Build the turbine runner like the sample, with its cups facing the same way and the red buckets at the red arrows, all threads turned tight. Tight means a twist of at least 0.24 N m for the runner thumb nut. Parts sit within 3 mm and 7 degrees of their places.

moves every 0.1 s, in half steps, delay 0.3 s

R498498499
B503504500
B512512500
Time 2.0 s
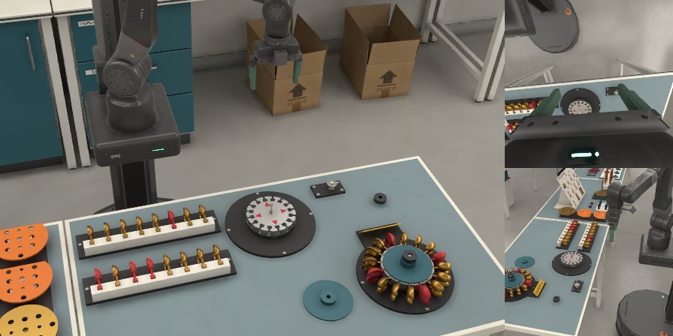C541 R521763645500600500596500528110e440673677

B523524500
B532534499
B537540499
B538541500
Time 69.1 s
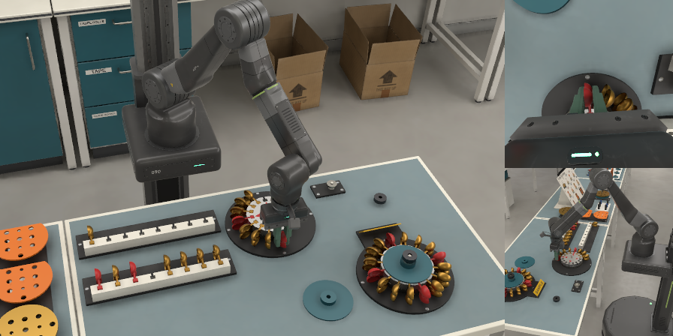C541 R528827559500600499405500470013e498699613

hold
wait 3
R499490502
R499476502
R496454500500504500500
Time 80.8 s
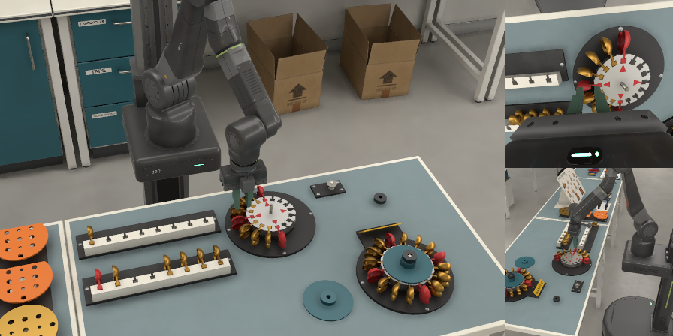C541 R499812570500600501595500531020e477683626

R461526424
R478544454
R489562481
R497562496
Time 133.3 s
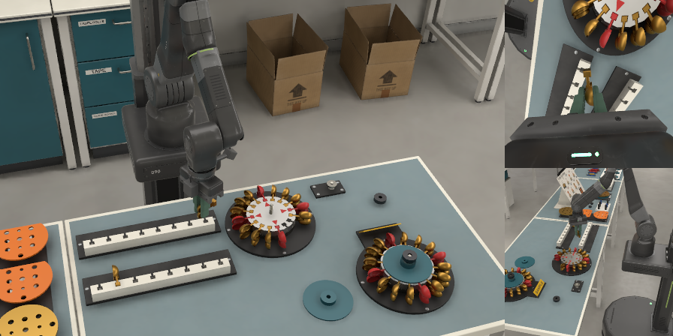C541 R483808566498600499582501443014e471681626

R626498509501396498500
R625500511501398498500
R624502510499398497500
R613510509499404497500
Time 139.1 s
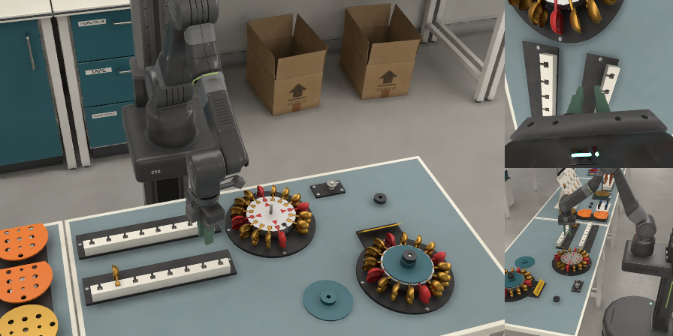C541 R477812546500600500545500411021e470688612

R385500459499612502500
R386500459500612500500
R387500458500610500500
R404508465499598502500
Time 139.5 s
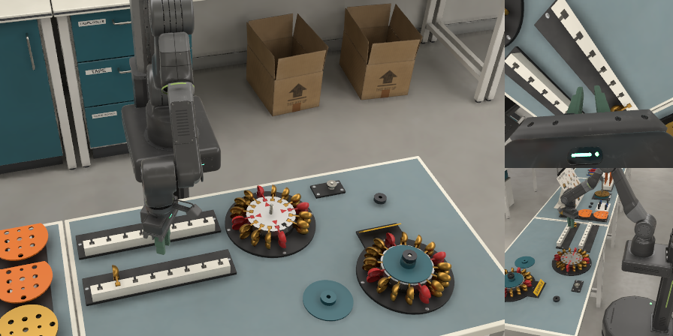C541 R449812536500600500454500411021e456690603

R432526476499574502500
R464546487499546502500
R486562496499520502500
R497558501
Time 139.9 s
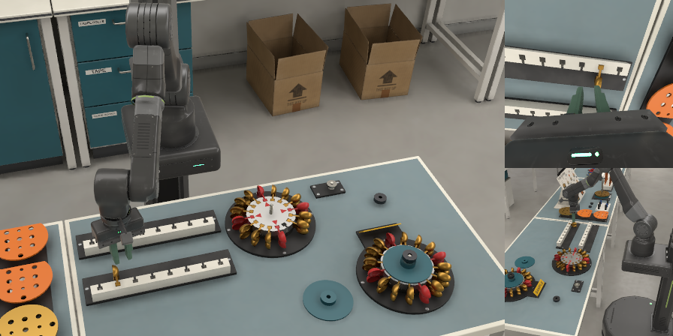C541 R428815528501600500408501462021e446696596

R501540503
R502518501
hold
hold
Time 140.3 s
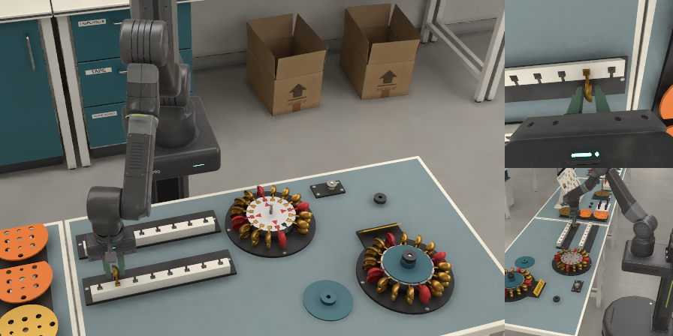C541 R426826527500600500404500470021e445701590

R501498503
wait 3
R505498504
hold
hold
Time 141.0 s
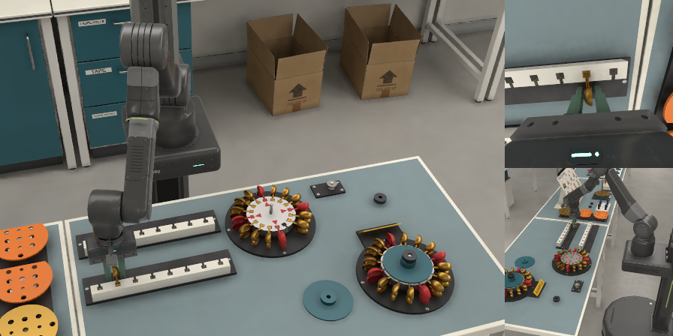C541 R426827527500600500405500470021e445702589

hold
R500500500500500500479
hold
R501498503
hold
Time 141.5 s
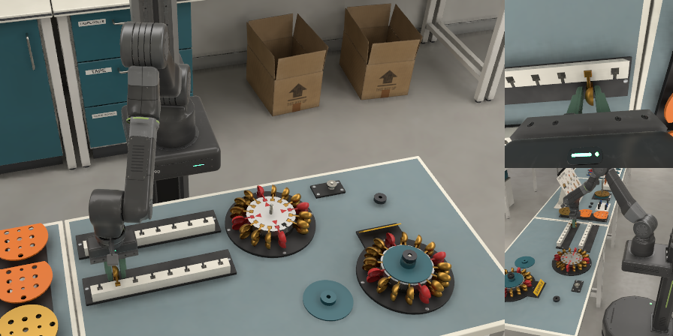C541 R427827527500600500405500470021e445702589

R501498503
hold
hold
hold
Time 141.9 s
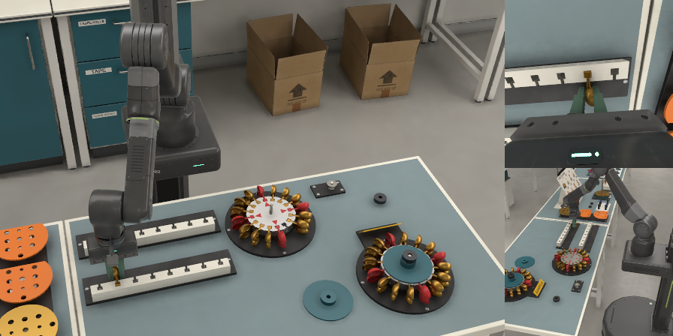C541 R427827527500600500405500470014e445702590

R501484503
R501464503
R501434503
R505414504500498500500
R518424509500482500500
R540450514500460500500
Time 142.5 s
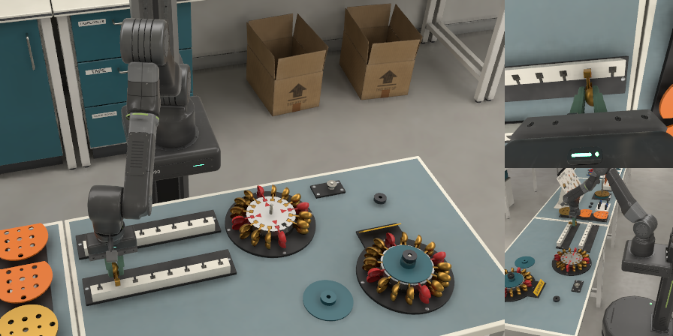C541 R427820527500600500405500470014e445698593

R573476524500430500500
R604490534500404500500
R619498543500390500500
R623498545500388500500
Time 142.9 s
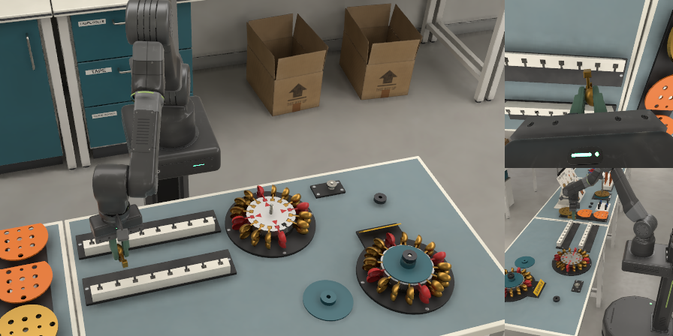C541 R435809530500600500417500444014e449692601

R622498542500388500500
R622498542502388501500
R622498542502386501500
R623498543501386498500
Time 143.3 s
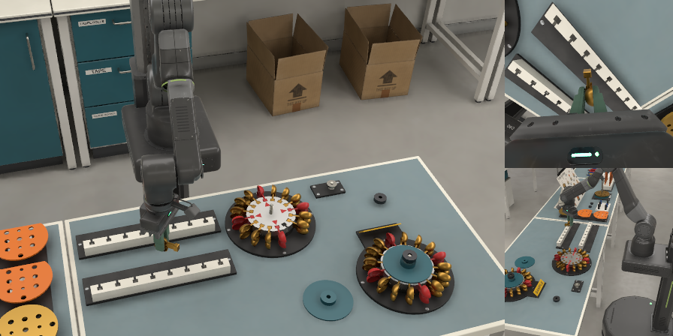C541 R461808539499600499485499401014e461688608

R622498542501388498500
R622500542500388500500
R622500542500388500500
R622498542500388500500
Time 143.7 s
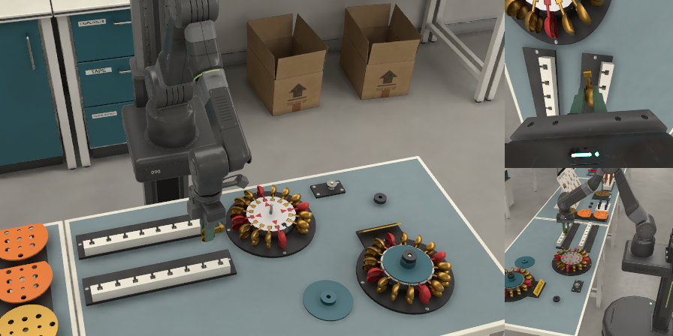C541 R487808547499600499564500423014e473687614

R622498542501388498500
R621500540501388498500
R613508538501392498500
R599518534500402500500
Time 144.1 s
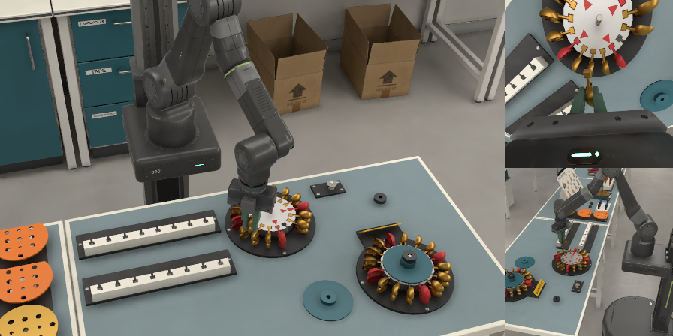C541 R514808556499600499600501495014e485688619

R564538524498432499500
R530554512501464498500
R507548503
R500528500
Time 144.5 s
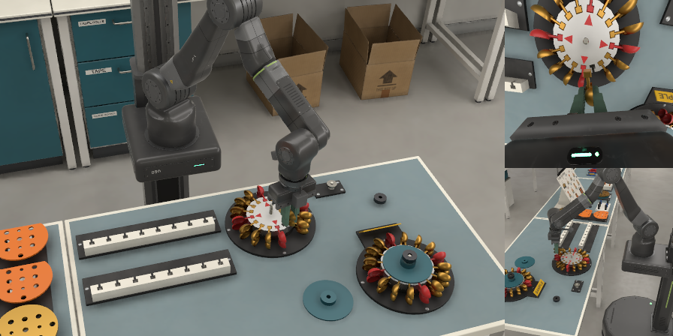C541 R535813563500600498580501560014e496693621

R496510503498500499500
hold
R497498501
hold
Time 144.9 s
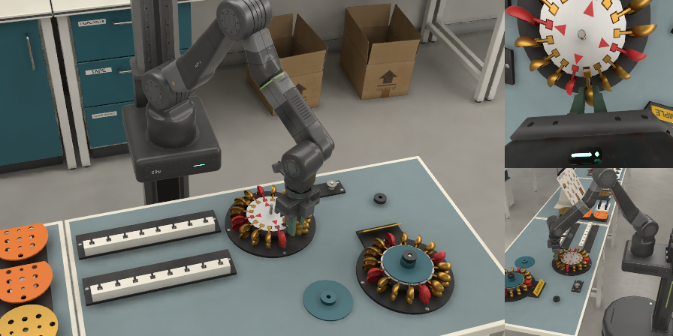C541 R536821563501600499577500564014e499696618

hold
hold
R496498500
hold
R496498500
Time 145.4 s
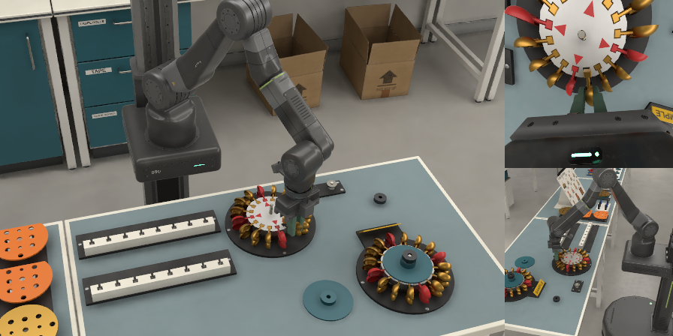C541 R536821563501600499577500564014e499696619

hold
hold
hold
R497500501
R497502501500498500500
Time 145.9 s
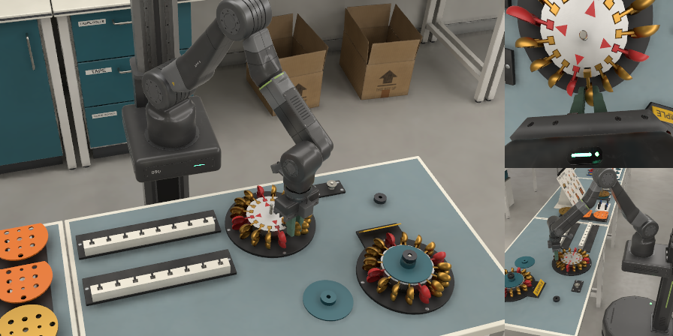C541 R536821563501600499577500564014e499696618

R497506501
R499508502
R496510503
R496512503
R497514501
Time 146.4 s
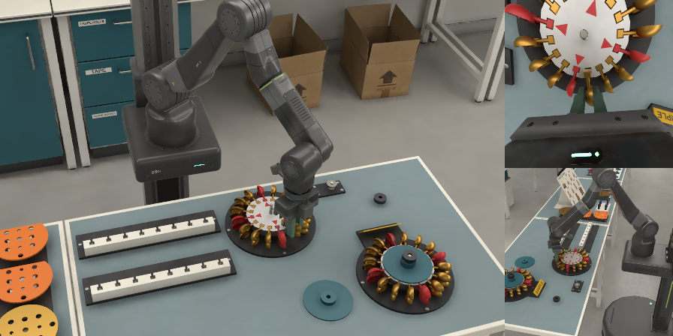C541 R536822563501600499576500565014e500697618

R497514501
R497512501
R497510501
hold
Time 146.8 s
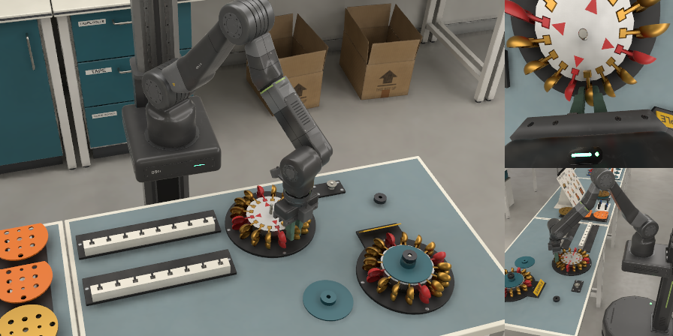C541 R535825563501600499576500565014e501698617

hold
hold
R497498501500500500510
R497498501500500500507
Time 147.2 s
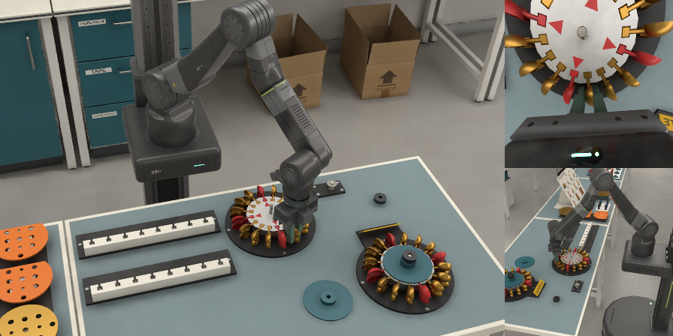C541 R535827563501600499576500565014e502699616

hold
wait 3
R499492502
R499480502
R498456499
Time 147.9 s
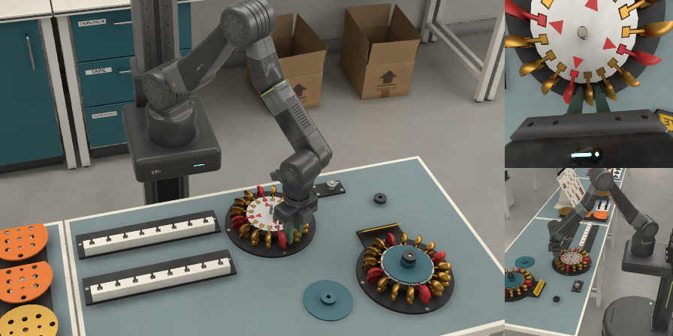C541 R535827563501600499576500565021e502699616

R500430496
R508424477
R520442448
R531468420
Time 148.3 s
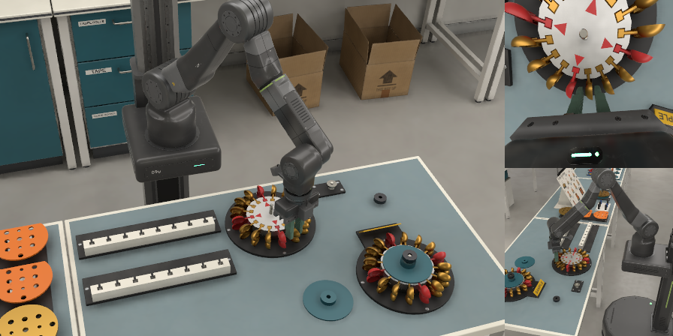C541 R536818562501600499576500565021e498695619

R542488403
R546496393
R545498391502500501500
R542500394
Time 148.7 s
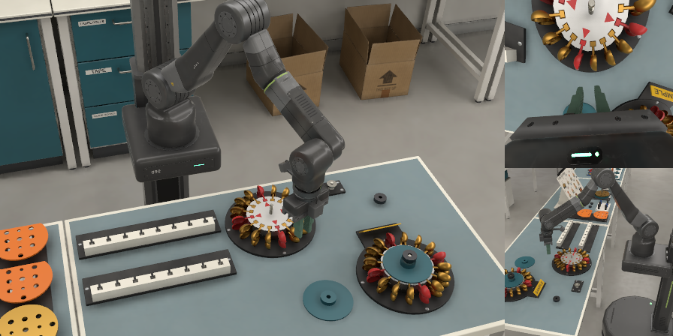C541 R542810547500600499576500565021e500700613

R541502400
R533512421
R519528451
R508534477
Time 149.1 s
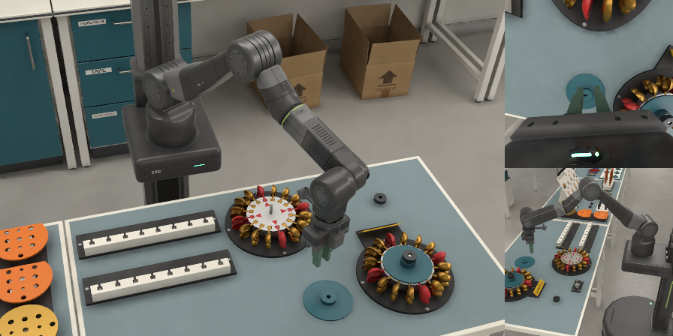C541 R552811524500600500576500565021e507719598

R503526495
R500514500
hold
R497500501
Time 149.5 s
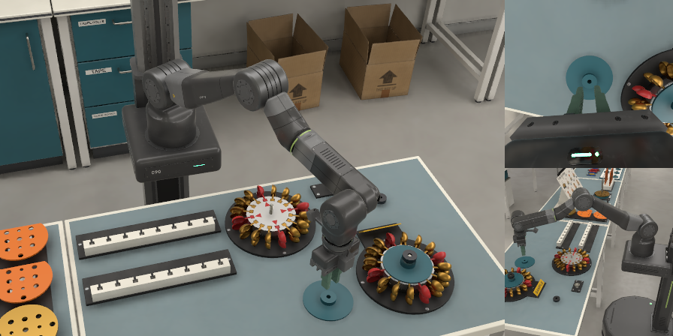C541 R555817517500600500576500565021e510729593

hold
hold
hold
R499498502500500500535
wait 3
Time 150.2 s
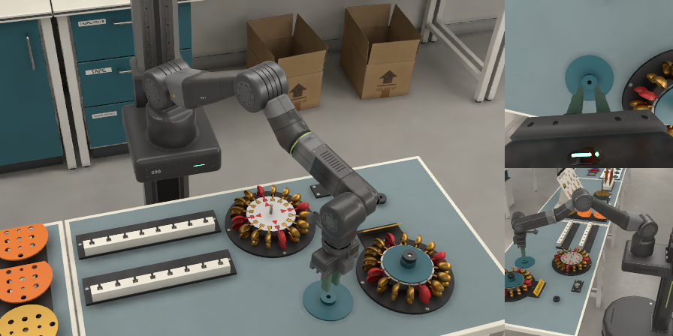C541 R555818517500600500576500565021e510729593

hold
hold
hold
hold
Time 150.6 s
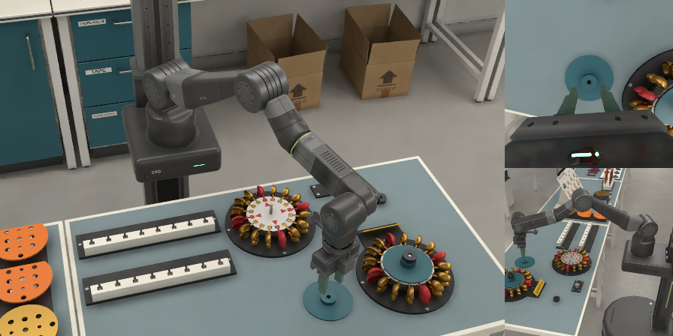C541 R555818517500600500576500565056e511729593

R497502501
R497512501
R496530503
R497550501
R497554501
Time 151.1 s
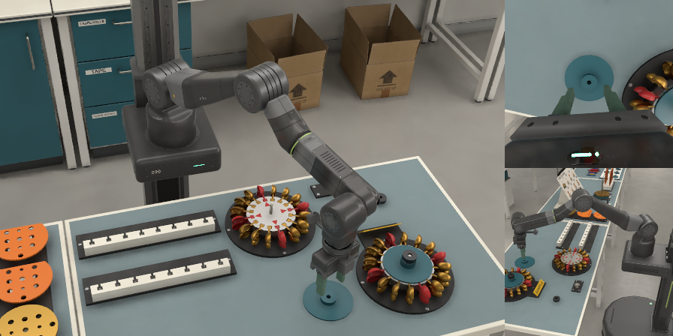C541 R555819517500600500576500565056e511730593

R497540501
R499518502
R498506504
hold
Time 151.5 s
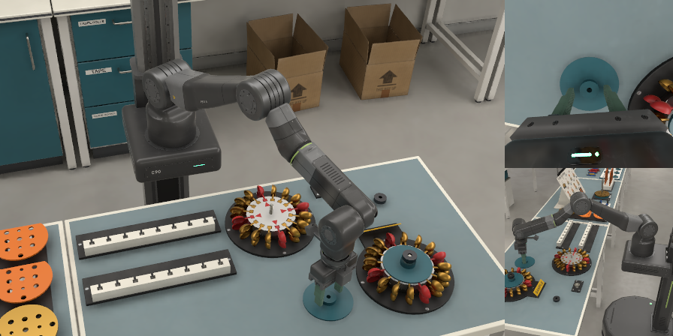C541 R555829517500600500576500565056e512734591

R497498501
hold
R497498501500500500460
R497498501500500500460
R497498501500500500460
hold
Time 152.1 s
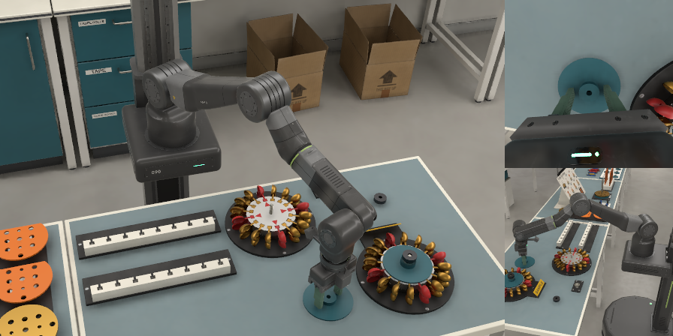C541 R555831517500600500576500565056e512735591

hold
R497498501500500500465
hold
hold
hold
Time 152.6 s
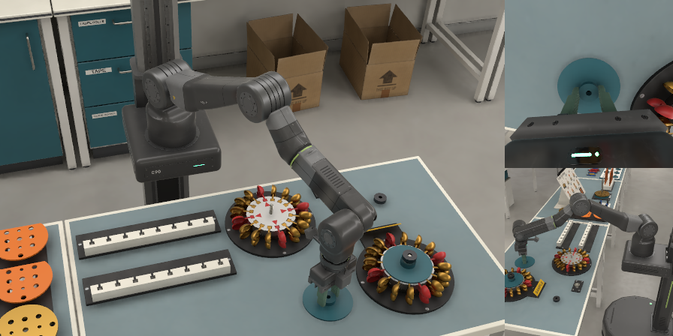C541 R555831517500600500576500565035e512735591

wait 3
R499482502
R499462502
R496430503
R494408508
R481404531
R468420558
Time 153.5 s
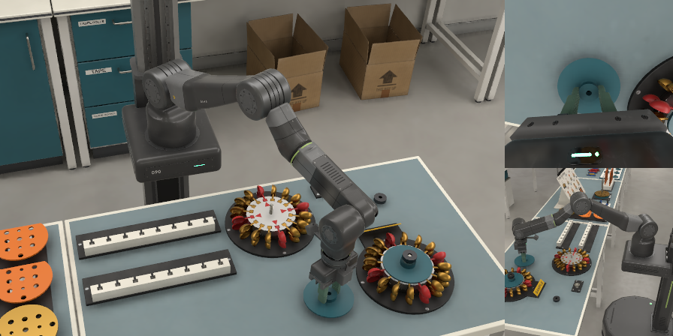C541 R555826517499600500576500565035e512734592

R452450588
R441480607
R436496616
R436498616
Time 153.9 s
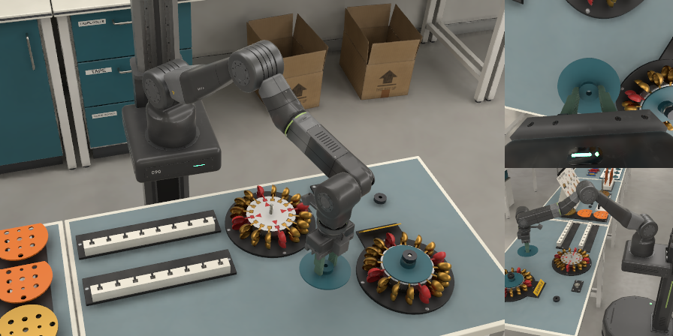C541 R549808528500600500576500565035e505713602

R435498618
R434498617
R436496616
R438498612
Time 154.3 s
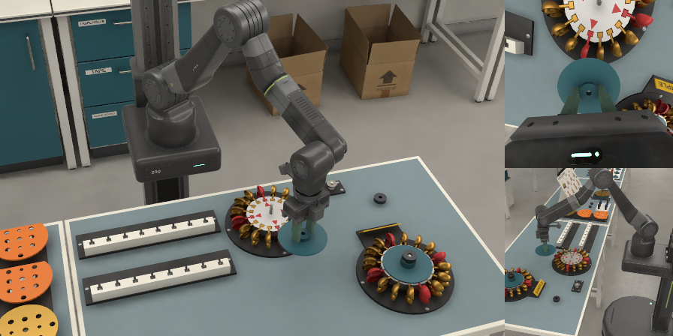C541 R536807553500600500576500565035e496695617

R449502593
R461506568
R478512536
R491516514
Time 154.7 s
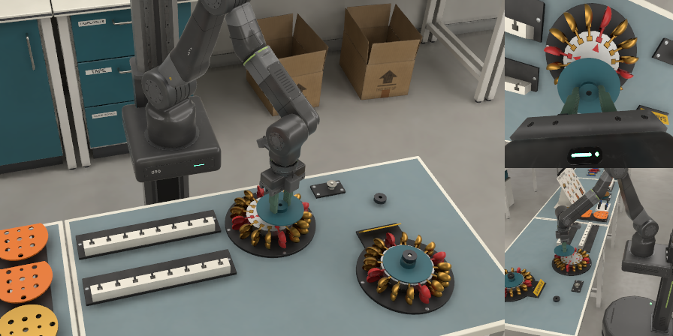C541 R524808576500600499576500565035e487684631

R498512504
hold
hold
hold
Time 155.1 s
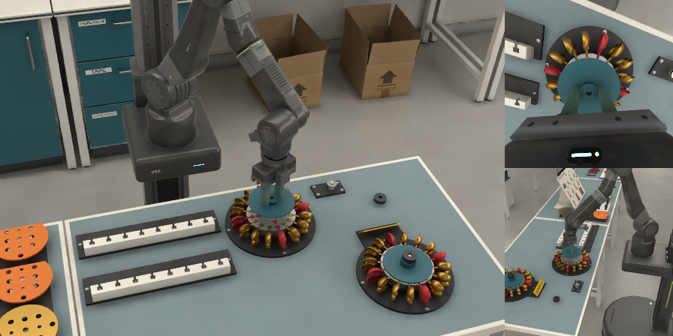C541 R521811581500600500576500565035e486683632

R498502499
R498504499
R497506501
R497506501
R497508501
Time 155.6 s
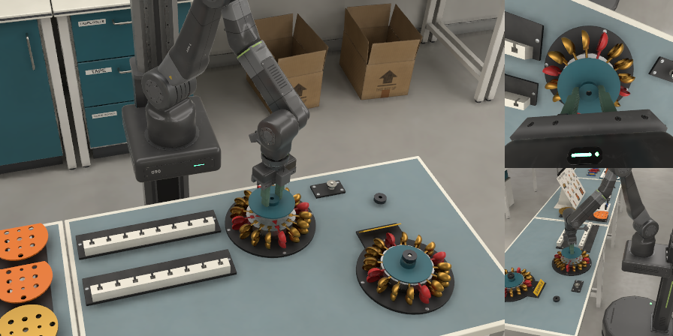C541 R521811581500600500576500565035e487684632

R497508501
R496510503
R496512505
R496514505
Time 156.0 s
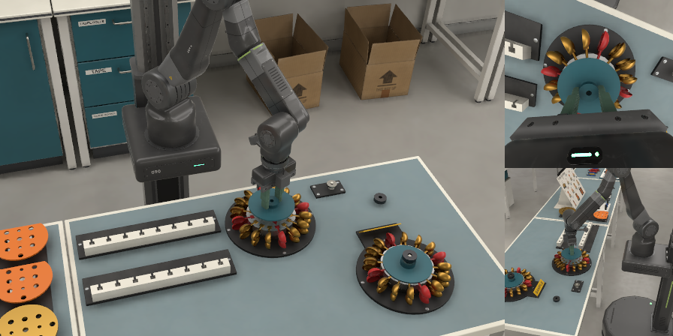C541 R521813580499600500576500565035e488684631

R496512503500500500500
R500508500
R502504496
R502506496
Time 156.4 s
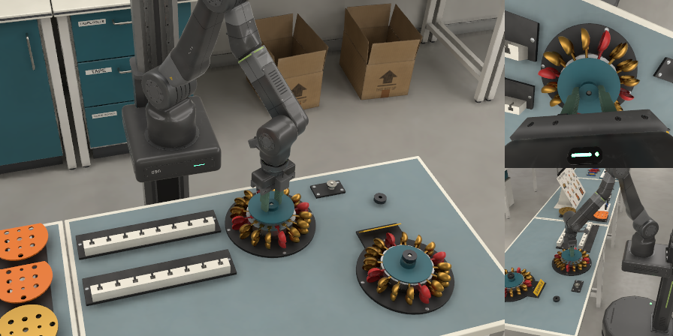C541 R521816581500600500576500565035e489685630

R500506500
R496502503
R496504505
R496508505
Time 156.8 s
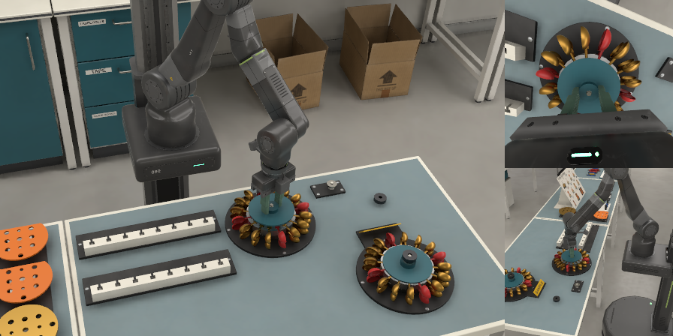C541 R521817580500600500576500565035e490686629

R497510501
R498510499
R498506499
R499502502
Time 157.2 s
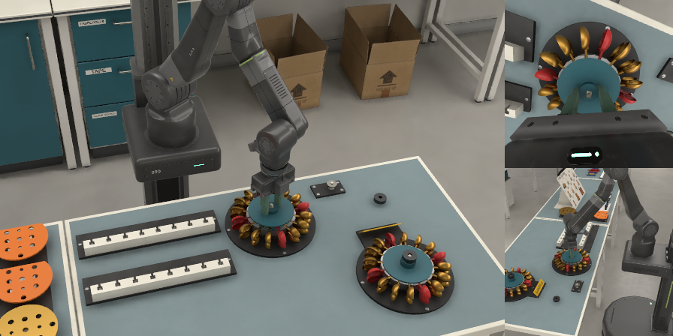C541 R521819581500600500576500565035e491687628

hold
hold
R497498501
R497500501500500500511
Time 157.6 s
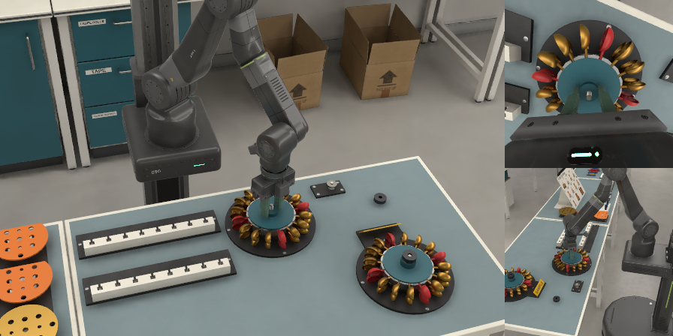C541 R521820580500600500576500565035e492687628

hold
hold
hold
hold
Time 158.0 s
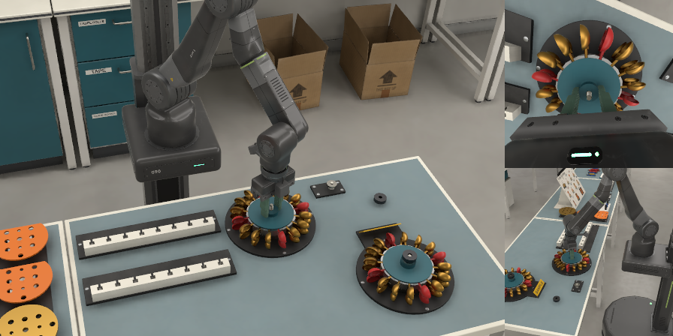C541 R521820580500600500576500565035e492687628

hold
R497496501
R497484501
R499468502
R507454508
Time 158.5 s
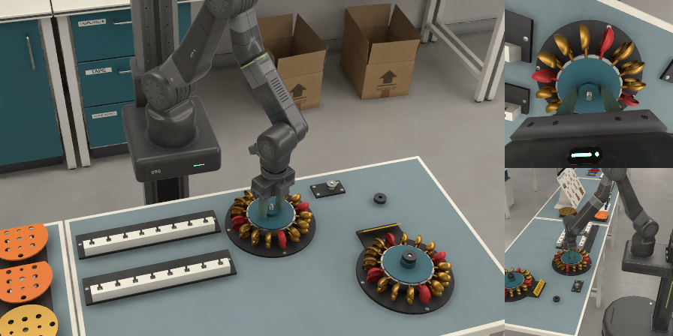C541 R521821581500600500576500565046e492687628

R519448520
R547464542
R573486561
R588498575
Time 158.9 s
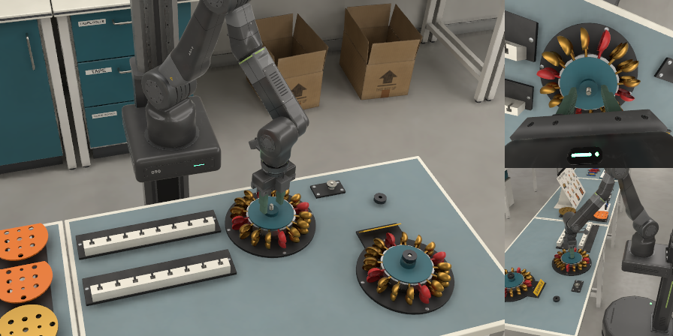C541 R522813581500600500576500565046e488684632

R593498579
R595498580501500498500
R593500579
R590506576
